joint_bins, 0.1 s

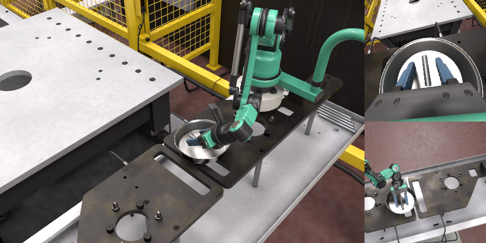R joints -26 53 165 -46 110 -71, 276 -3 30, -2 -76 -65, -100 3 -1, 40. Camera 813 474 726, -53 -53 -66, -70 72 -1

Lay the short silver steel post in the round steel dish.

128 121 123 128 128 128 134
